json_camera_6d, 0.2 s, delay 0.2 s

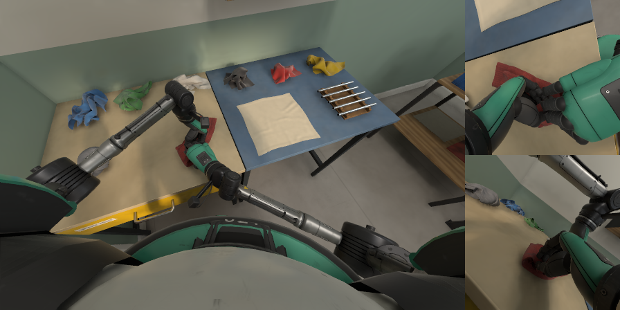R -151 6 577, -39 -1 92, -53 -82 -23, 5, tips 15 37 125, 21 57 126, 4 57 125, -13 57 121, -28 59 109. L -157 -28 596, -42 76 50, -57 21 -80, 20, tips 14 -29 124, 21 -64 125, 4 -64 125, -13 -65 121, -27 -66 109. Base. Head 5 57. Camera 1321, -1 -47 -88
{"right": {"position": [-0.151, 0.006, 0.577], "rotation": [-0.753, 0.578, -0.313, -0.531, -0.816, -0.229], "gripper": 0.005, "thumb": [0.015, 0.037, 0.125], "index": [0.021, 0.057, 0.126], "middle": [0.004, 0.057, 0.125], "ring": [-0.013, 0.057, 0.121], "little": [-0.028, 0.059, 0.109]}, "left": {"position": [-0.157, -0.028, 0.596], "rotation": [0.706, 0.618, -0.345, -0.569, 0.205, -0.797], "gripper": 0.020, "thumb": [0.014, -0.029, 0.124], "index": [0.021, -0.064, 0.125], "middle": [0.004, -0.064, 0.125], "ring": [-0.013, -0.065, 0.121], "little": [-0.027, -0.066, 0.109]}, "base": [0.000, 0.000, 0.000], "head": [0.089, 0.993]}

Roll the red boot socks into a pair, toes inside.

{"right": {"position": [-0.151, 0.006, 0.577], "rotation": [-0.753, 0.578, -0.314, -0.531, -0.816, -0.228], "gripper": 0.006, "thumb": [0.015, 0.037, 0.125], "index": [0.021, 0.057, 0.126], "middle": [0.004, 0.059, 0.126], "ring": [-0.013, 0.058, 0.121], "little": [-0.028, 0.059, 0.109]}, "left": {"position": [-0.152, -0.033, 0.597], "rotation": [0.704, 0.621, -0.344, -0.623, 0.308, -0.719], "gripper": 0.036, "thumb": [0.016, -0.018, 0.124], "index": [0.021, -0.070, 0.125], "middle": [0.004, -0.071, 0.125], "ring": [-0.013, -0.071, 0.121], "little": [-0.027, -0.073, 0.109]}, "base": [0.000, 0.000, 0.000], "head": [0.086, 0.993]}
